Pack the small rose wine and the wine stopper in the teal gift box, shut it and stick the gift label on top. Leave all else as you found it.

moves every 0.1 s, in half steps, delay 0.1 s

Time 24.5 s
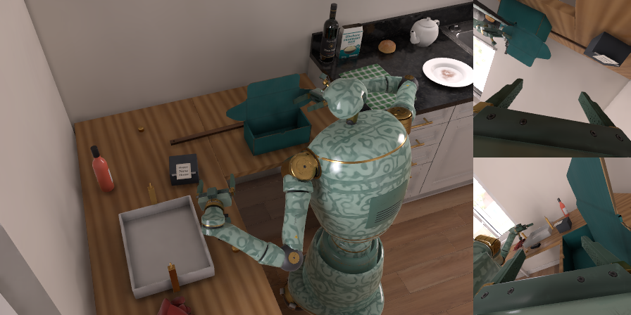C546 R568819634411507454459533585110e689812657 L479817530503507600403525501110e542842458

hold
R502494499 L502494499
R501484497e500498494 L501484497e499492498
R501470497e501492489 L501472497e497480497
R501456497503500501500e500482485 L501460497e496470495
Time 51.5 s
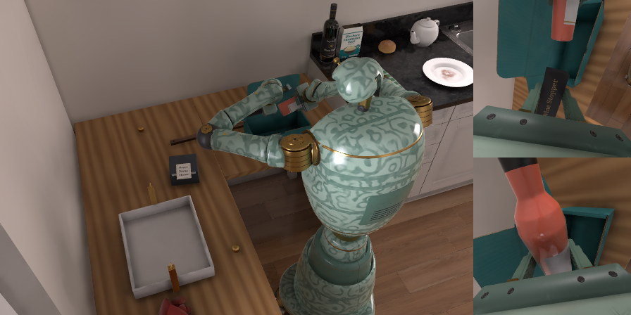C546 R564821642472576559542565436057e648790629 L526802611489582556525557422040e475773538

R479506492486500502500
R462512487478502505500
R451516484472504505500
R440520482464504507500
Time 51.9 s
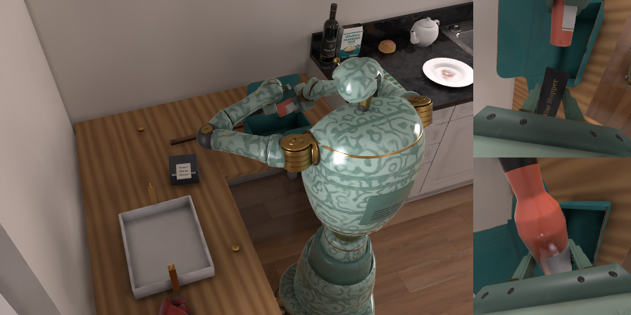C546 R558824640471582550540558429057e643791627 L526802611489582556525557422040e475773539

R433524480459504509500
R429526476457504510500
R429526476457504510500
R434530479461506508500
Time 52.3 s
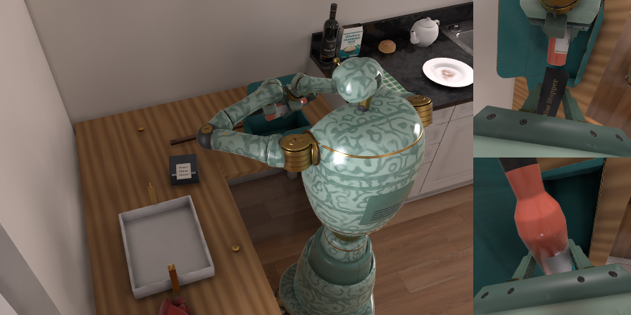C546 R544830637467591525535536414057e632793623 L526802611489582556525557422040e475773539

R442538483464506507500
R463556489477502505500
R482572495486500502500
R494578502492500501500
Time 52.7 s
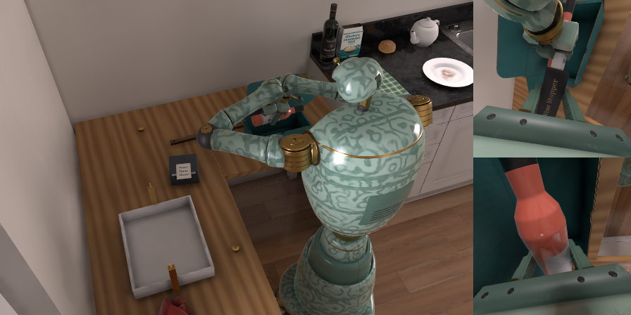C546 R533841634464593505531518407057e624798617 L525802611489582556525557422040e475773539

R499576503496502499500
R501564502
R500552500500500500500
R500540500
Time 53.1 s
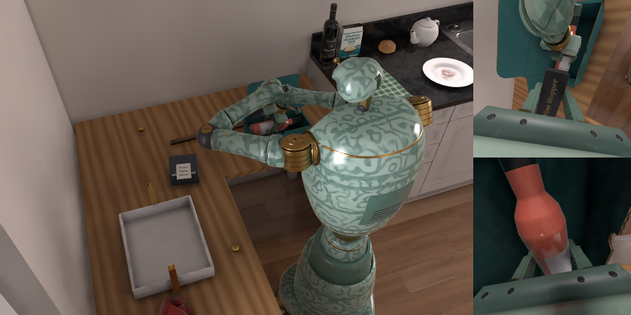C546 R533857635464593503531515406057e622803613 L526802611489582556525557422040e475773539

R501536497500500500500
R501530497
R504526499
R502512499
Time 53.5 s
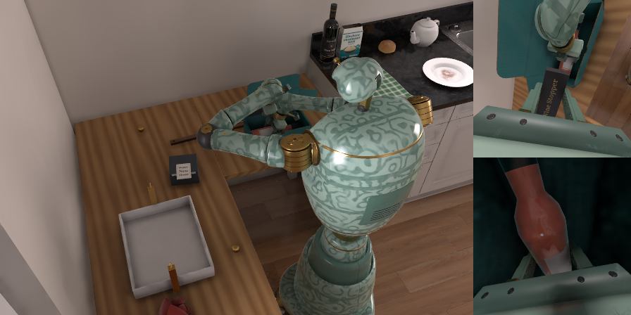C546 R532865635464593502531514406057e620805611 L526802611489582556525557422040e475773539

hold
hold
hold
R502498499500500500511
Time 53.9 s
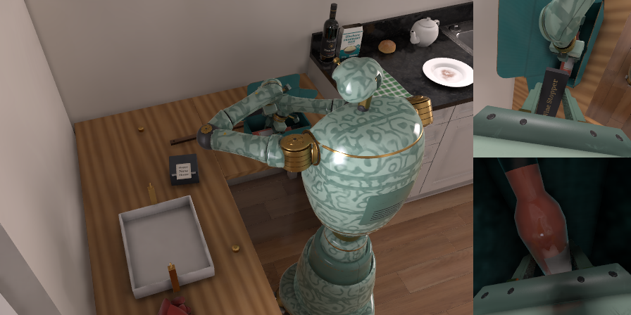C546 R533867635464593502531514406057e620805610 L526802611489582556525557422040e475773538

hold
R501498497
hold
R502498499
R502480499
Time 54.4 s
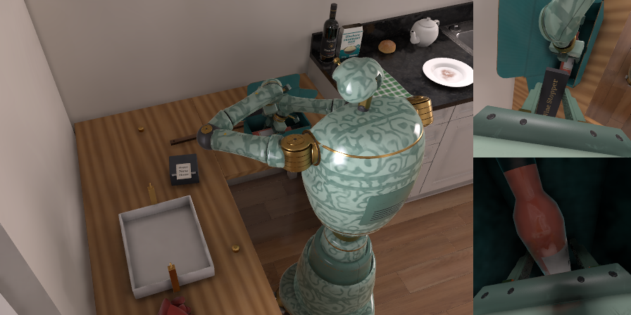C546 R533866635464593502531514406068e620805610 L526802611489582556525557422040e475773538

R500456500
R499432498
R501414497
R502404499
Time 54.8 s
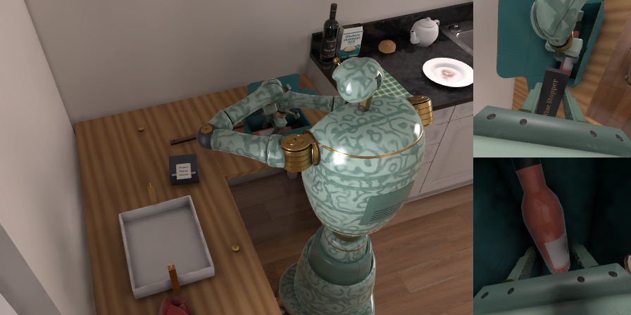C546 R533856635464593502531514406068e622802614 L526802611489582556525557422040e475773538

R504402499
R520406496499504503500
R541416491498508507500e554478537
R574436489496516514500
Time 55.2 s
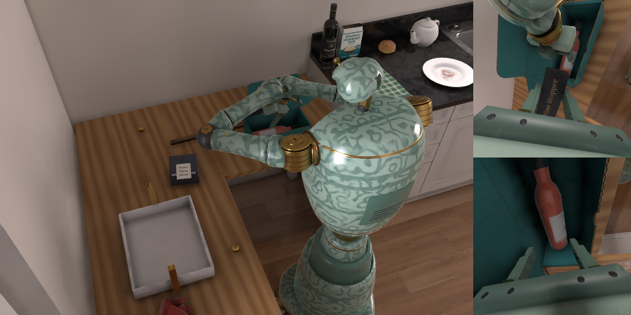C546 R535836635463593503529515405068e628796621 L525802611489582556525557422040e475773538

R600456491495522516500 L504500501
R617466505492530520500 L509512508496500499500
R618468521490538522500 L516528516489498499500
R618472540488542523500 L522548524483498499500
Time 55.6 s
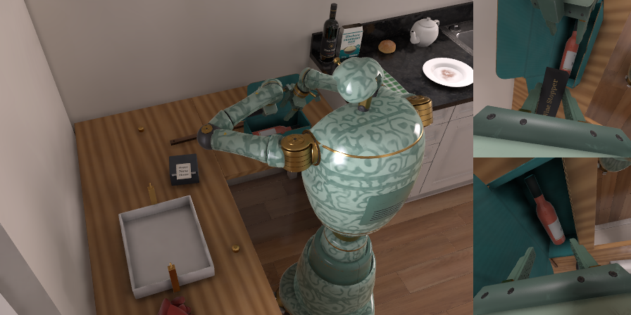C546 R559826635450586509505513401068e655799625 L527805613489584553525554420040e476774541

R616474553488546523500 L529564533481498500500
R611476563489546525500 L532568534481498500500
R603478566491544524500e612502468 L531562530481496500500
R590482564496536520500e592500466 L526548521485496499500
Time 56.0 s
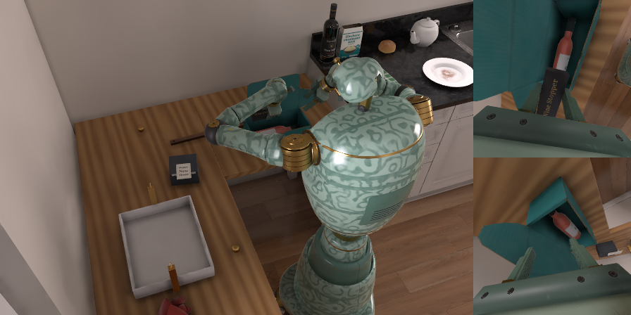C546 R579821646441579519475505403068e682799621 L533817619489590542527543414040e484779552

R574484560499530517500 L518532515489498499500
R553486548500522515500 L509516508
R534490533501514510500
R516494518502506506500
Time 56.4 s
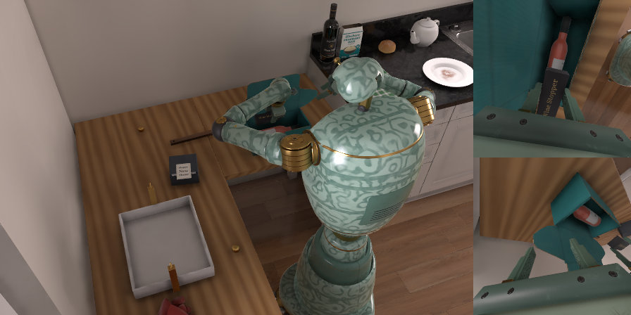C546 R593818657437572530456500410068e693798616 L536823622489593536528537412040e487780556

hold
hold
hold
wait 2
L517506507493500498500
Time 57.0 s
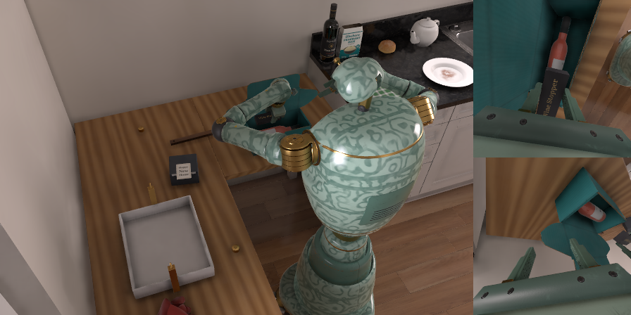C546 R594818658437571532455500411068e694798615 L536823622489593536528538412040e487780556

L536514516486500496500
L560524525479500494500
L575532533474500491500
L587536537472500490500
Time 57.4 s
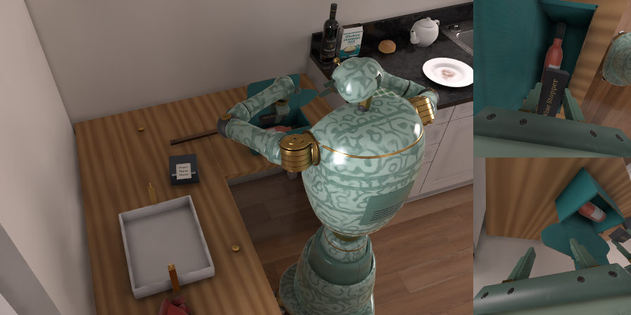C546 R594818658437571532455500411068e694798615 L545827626492597525529526408040e497781566

L587540537472500490500
L575552531472502490500
L553566523472502490500
L527576512476500491500
